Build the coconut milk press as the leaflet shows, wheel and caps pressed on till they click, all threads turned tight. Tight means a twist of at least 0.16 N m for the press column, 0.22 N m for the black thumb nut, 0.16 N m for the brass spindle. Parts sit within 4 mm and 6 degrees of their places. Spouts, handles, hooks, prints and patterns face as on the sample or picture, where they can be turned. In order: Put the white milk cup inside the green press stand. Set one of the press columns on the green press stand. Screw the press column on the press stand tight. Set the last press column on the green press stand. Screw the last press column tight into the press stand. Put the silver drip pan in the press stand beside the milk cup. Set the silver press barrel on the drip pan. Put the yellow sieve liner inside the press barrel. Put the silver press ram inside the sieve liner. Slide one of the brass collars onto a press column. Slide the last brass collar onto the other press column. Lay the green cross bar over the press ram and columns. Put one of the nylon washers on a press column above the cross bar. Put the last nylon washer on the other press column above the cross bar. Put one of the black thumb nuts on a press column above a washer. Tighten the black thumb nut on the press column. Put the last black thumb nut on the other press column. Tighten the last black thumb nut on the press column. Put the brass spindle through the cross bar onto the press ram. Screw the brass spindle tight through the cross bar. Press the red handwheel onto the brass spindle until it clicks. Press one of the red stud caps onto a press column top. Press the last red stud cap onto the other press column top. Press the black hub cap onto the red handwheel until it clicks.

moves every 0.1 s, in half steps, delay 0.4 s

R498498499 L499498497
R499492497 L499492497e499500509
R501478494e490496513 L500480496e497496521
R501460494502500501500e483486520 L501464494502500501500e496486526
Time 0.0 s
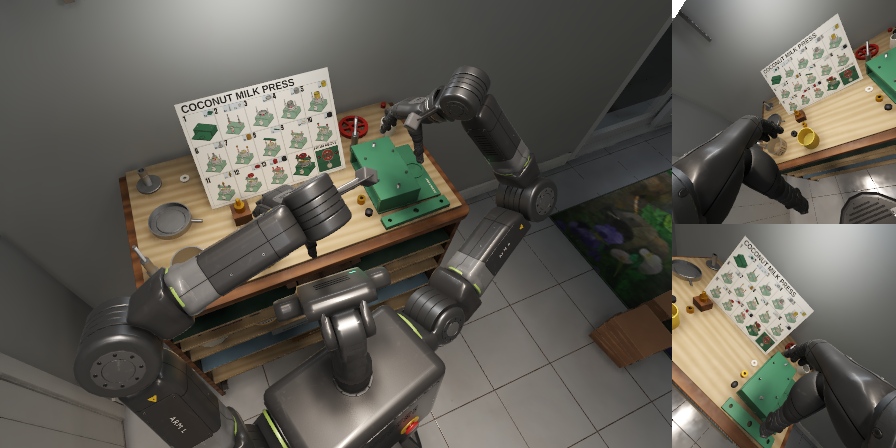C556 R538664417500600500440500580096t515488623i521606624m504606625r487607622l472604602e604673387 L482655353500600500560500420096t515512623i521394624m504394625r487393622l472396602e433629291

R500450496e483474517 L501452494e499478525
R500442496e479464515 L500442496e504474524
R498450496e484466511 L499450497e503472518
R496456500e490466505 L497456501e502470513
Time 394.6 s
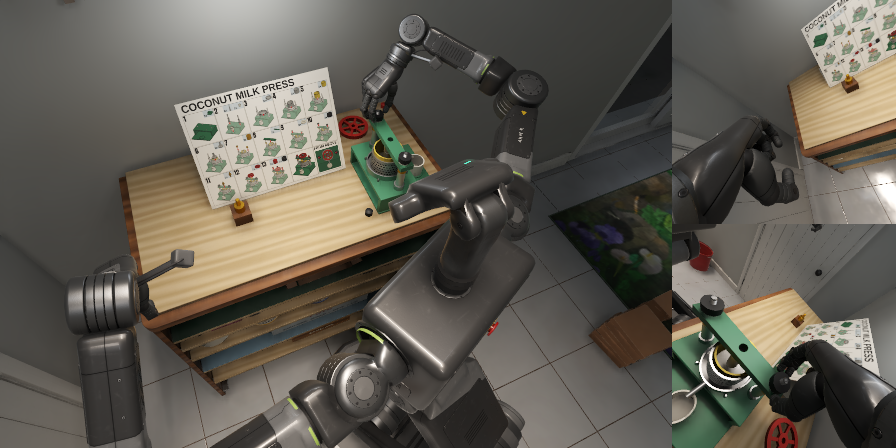C556 R530691473500600500434500425035t515522624i524572626m506572625r490541566l479539559e602655449 L420663323500600500559500419021t517478607i517428608m506457574r490460566l478461560e442663242

hold
hold
R501500498
hold
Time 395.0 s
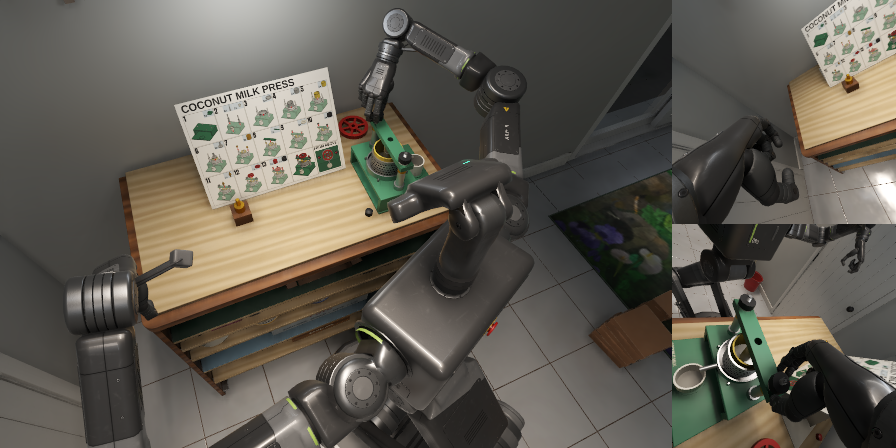C556 R530691473500600500452500412035t515522624i524572626m506572625r490541566l479539559e597655450 L419663323500600500559500419021t517478607i517428608m506457574r490460566l478461560e442663242

R500500500
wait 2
R501498498502504501500t500501500i500497500m500499500
R501498498501510498500t500504500i500494500m500495500
R501498498500524500500i500494500
R501500498500542500500t500504500i500499499m500495500
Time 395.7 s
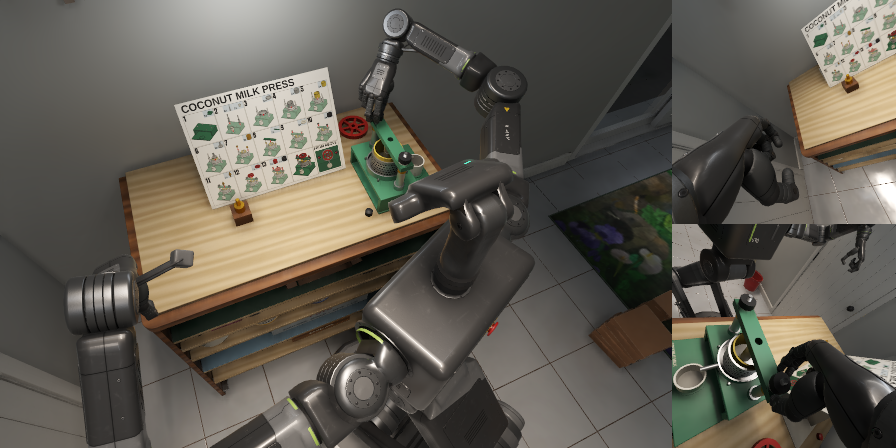C556 R530691473500600500452500412035t515522624i524572626m506572625r490541566l479539559e597655450 L419663323500600500559500419021t517478607i517428608m506457574r490460566l478461560e442663242

R504498500500570500500t500499500i500497499m500499500e570508484
R504498500500592500500t501510498i499493498m500495498r500500499l500500499
R503500499502602501500t502520494i498487497m499490496r500500497l500500498
R502500501501604503500t503527491i497484495m499486494l501500497e575518473
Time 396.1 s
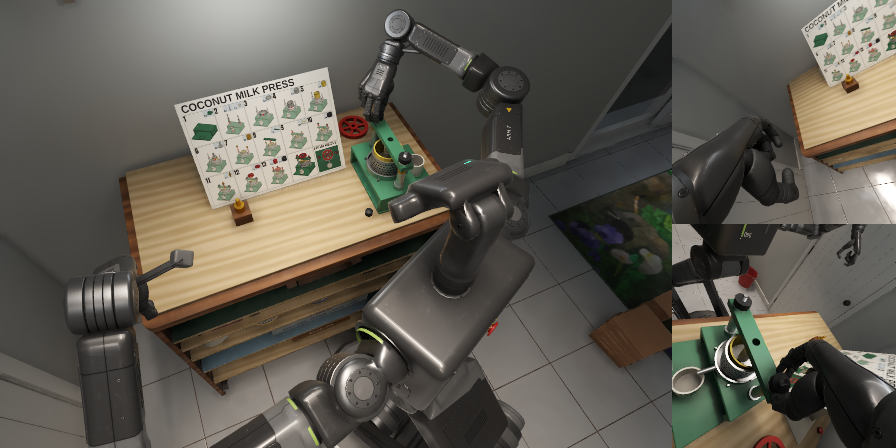C556 R530691472500600500441500420029t515524624i524568626m506568625r490541566l479539559e603656449 L419663323500600500559500419021t517478607i517428608m506457574r490460566l478461560e442663242

R502498501501604503500r500500497
R500498500499600502500i498484495m500487495r500500497l501501497
R500498500500598500500r500500497
R500498500500598500500t504519494i498487496m500490496r500500497l500500498e509488493
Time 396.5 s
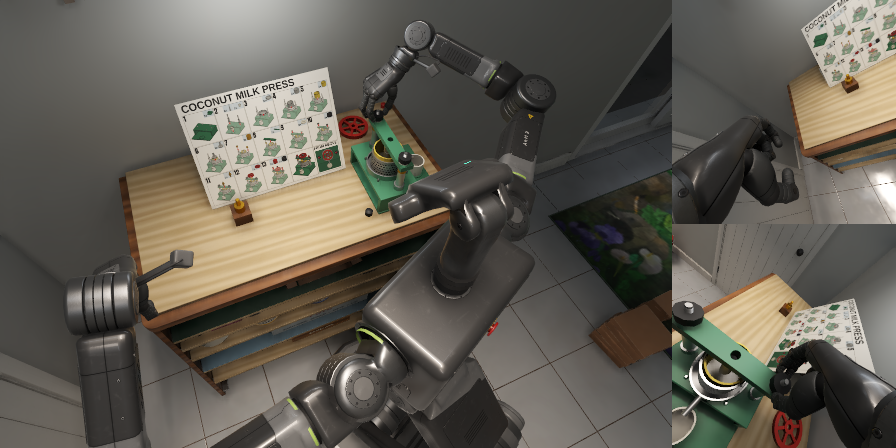C556 R530691472501600501403501474025t514527624i524567625m506567625r490541564l479539558e620659444 L420663322500600500559500419021t517478607i517428608m506457574r490460566l478461560e442663242

R500498500502598501500t505518495i497488497r500500497l500500498
R502498501500598500500t506518495l500500498
R502498501500602500500t507522493i497486496m499487495r500501497l500501498
R502498501500606500500t509525492i497484495m499486495e431448517
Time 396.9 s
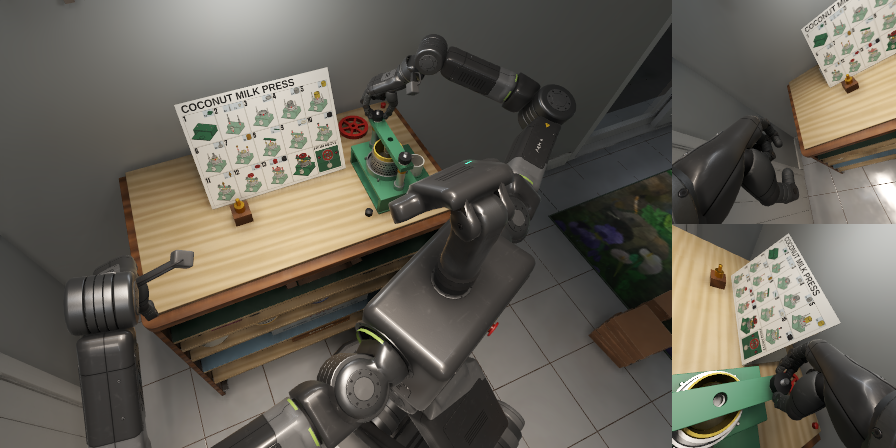C556 R530691472501600500411500546024t512527623i525566625m506567625r490540561l479540555e625660441 L420663322500600500559500419021t517478607i517428608m506457574r490460566l478461560e442663242

R502498501500594500500i497485495l500501499
R503498502500566500500t513525492r499501499l500501499
R503498499500472500500t516526492
R505498499t518526491m499485494r500501499l500501499
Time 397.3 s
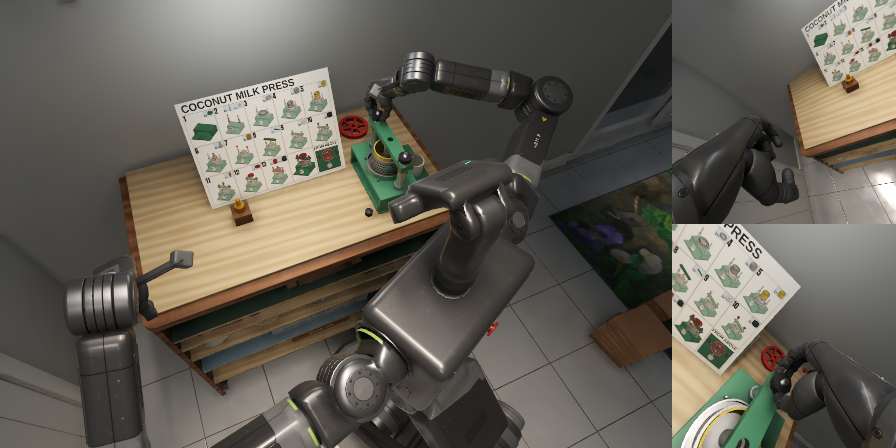C556 R530691472500600500456500590024t510528623i525566625m506568625r490541558l479540553e619655443 L419663322500600500559500419021t517478607i517428608m506457574r490460566l478461560e442663242

hold
hold
hold
Rt508515496i498491497m500492497
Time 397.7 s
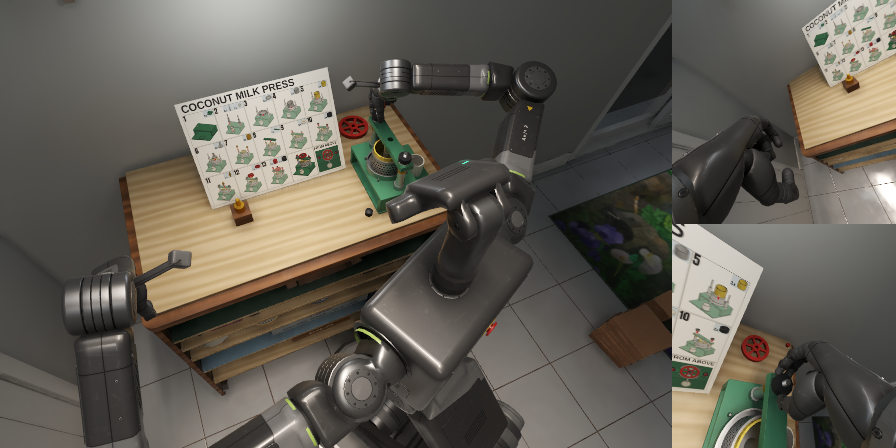C556 R529691472501600501485500599023t506527623i525563625m506568625r490542557l478541551e613650444 L419664323500600500559499419021t517478607i517428608m506457574r490460566l478461560e442663242

R502496501t501501500i500499500m500499500
Rt500499500i500501500m500501500
Rt500499500i500502500m500501500
R501498498t501499500i500502500m500502500
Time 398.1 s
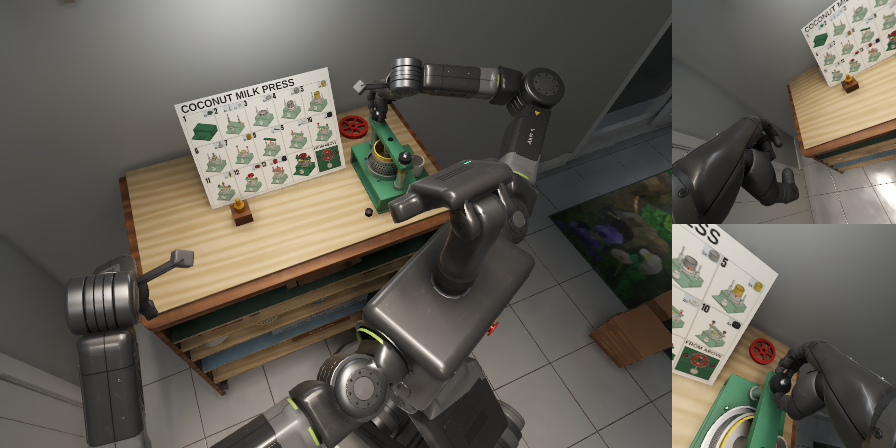C556 R530691472500600501477499597024t511528623i525565625m505567625r490542556l478542551e615652444 L419663323500600500559500419021t517478607i517428608m506457574r490460566l478461560e442663242

R501496498t501498500i500502500m500503500
R500486500t503492500i499508500m500507500r500498502l500499501
R500474500t503494501i498508500r500498506l501498506
R500456500t503496501i498505500m501503500l500499504e496478495
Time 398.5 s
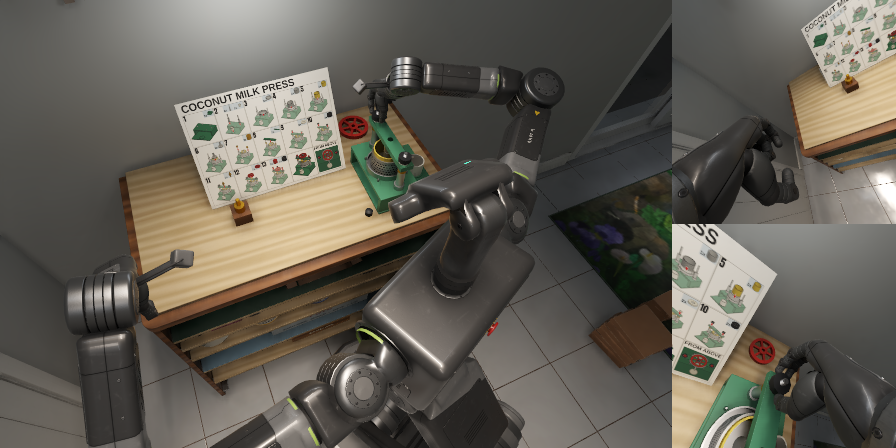C556 R530691472500600500477499597028t510525624i526567626m506569625r490542556l478542551e615652444 L420663323500600500559500419021t517478607i517428608m506457574r490460566l478461560e442663242

R498442499l500499503
R490448494t502500500r500500502l501498503
R478466487r500500502l501498503
R460482478
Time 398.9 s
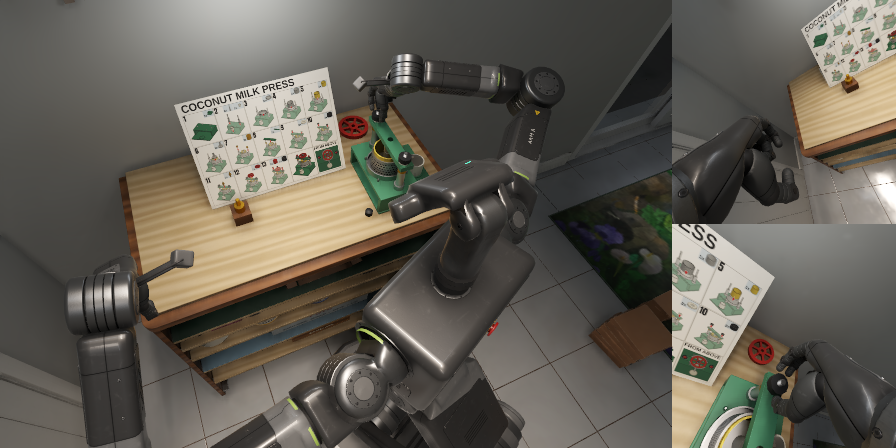C556 R530687472500600500478500598041t513519624i524575626m506575625r490540560l479540554e614649444 L420663323500600500559500419021t517478607i517428608m506457574r490460566l478461560e442663242

R442498468r500500502
R425512457r500500502l500501501e430468504
R414522453e417466502
R410528451l500501501e411472500
